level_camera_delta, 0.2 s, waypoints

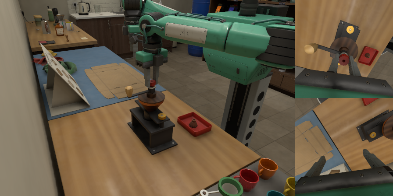R -61 268 926, 1 100 -1, 18 -1 -98, 110. L 17 321 706, 0 100 0, 80 0 61, 27. Base. Camera 568, 0 48 88, 100 -1 0

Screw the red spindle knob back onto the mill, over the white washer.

R500500500 L499500500499555500473 B500500500
